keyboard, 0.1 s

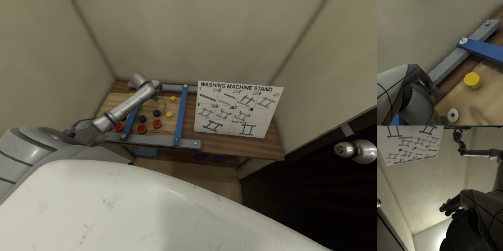R 281 526 -151, 49 -82 28, -60 -9 80, 104, tips 9 -10 133, 25 112 135, 7 113 135, -11 113 131. L -199 654 636, 0 100 0, -27 0 -96, 23, tips 15 -24 123, 17 -78 124, 7 -47 80, -11 -43 71. Base. Camera 718, 0 85 53, 100 0 0

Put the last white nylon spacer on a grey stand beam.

L> f11 w1
